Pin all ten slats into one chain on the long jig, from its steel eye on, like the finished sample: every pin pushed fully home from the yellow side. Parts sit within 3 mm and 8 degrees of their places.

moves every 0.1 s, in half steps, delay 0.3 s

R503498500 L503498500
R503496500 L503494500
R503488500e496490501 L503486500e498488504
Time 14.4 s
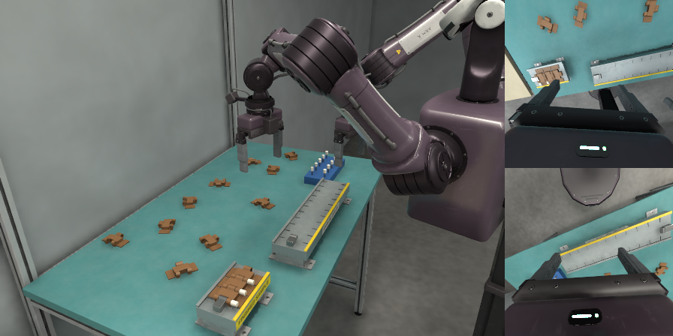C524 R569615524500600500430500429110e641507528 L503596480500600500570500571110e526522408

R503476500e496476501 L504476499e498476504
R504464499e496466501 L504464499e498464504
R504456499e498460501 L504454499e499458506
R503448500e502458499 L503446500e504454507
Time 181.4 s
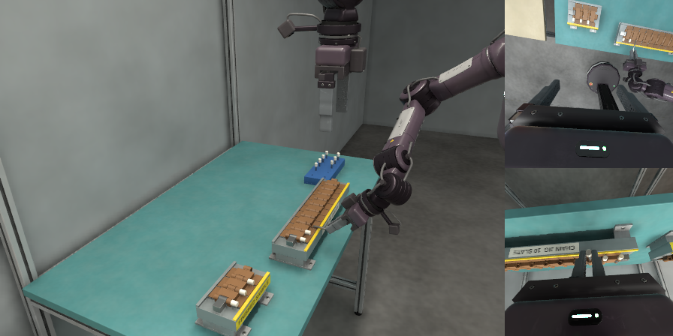C524 R549651488437571532454500411010e623574541 L535552422500600500540500592110e583477363

hold
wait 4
R497498503500502500500
R492498506
R488498507500502503500
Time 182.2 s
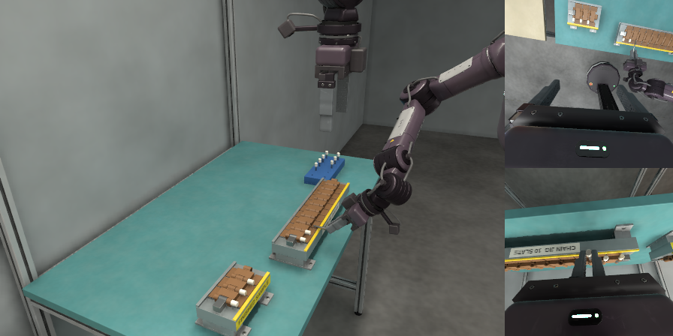C524 R549651488437571532454500411010e623574541 L535552422500600500540500592110e583477363

R483498511
R482498512500500500500
R483498511
R485498510
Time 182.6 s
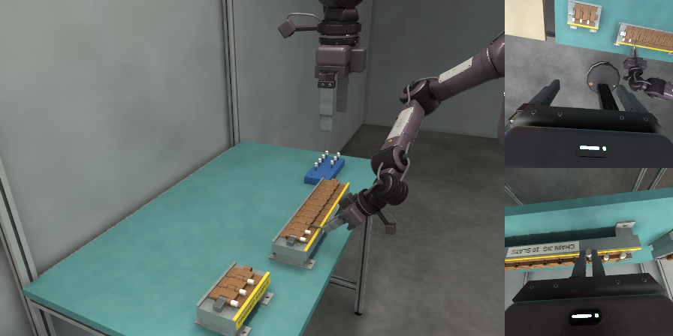C524 R547651489437571533453500412010e623574541 L535552422500600500540500592110e583477363

R483498511
R482498510
R482498510
R485498510
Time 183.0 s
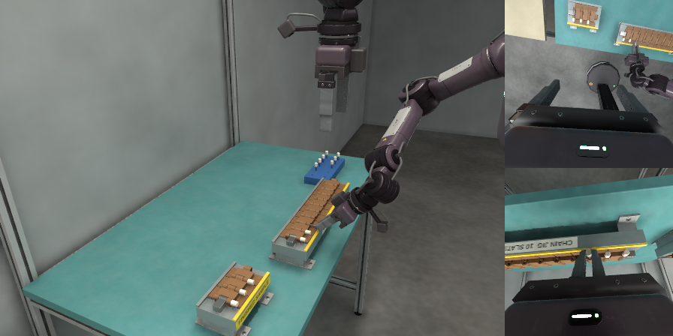C524 R542651492437571533453500412010e622573540 L535552422500600500540500592110e583477363

R488498510
R492498506
hold
hold
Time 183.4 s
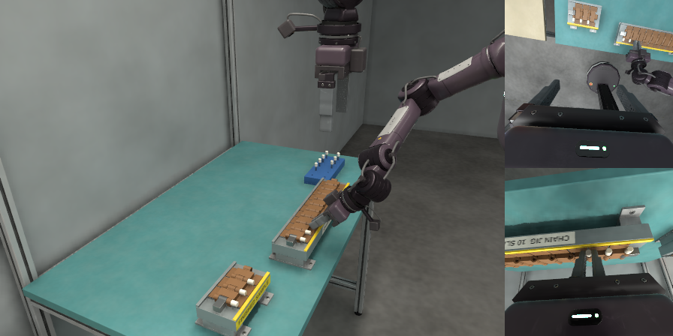C524 R538651494438571533453500412010e621573540 L535552422500600500540500592110e583477363

R498500504
hold
hold
R501498502500500500500
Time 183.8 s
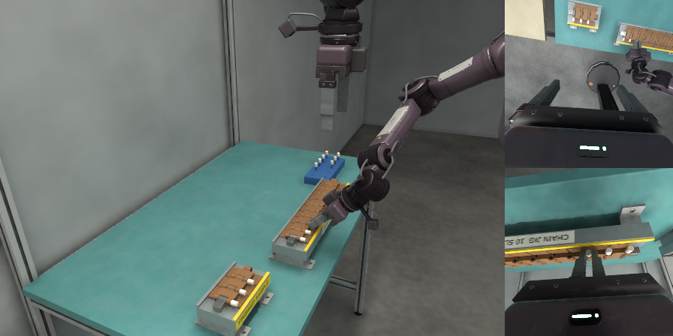C524 R538651494438571533453500412010e621573540 L535551422500600500540500592110e583477364

hold
hold
hold
R503498500
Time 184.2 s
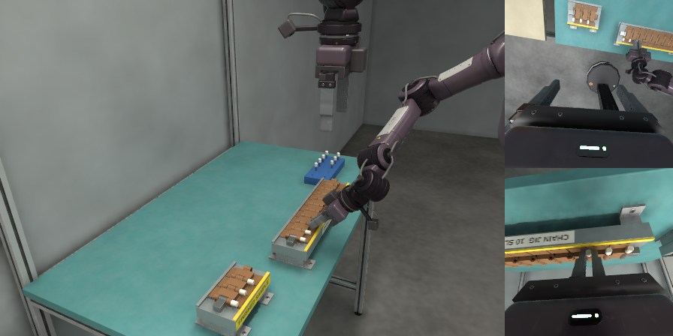C524 R538651494438571533453500412010e621573540 L535552422500600500540500592110e583477364

hold
hold
hold
R503498500500500500517
hold
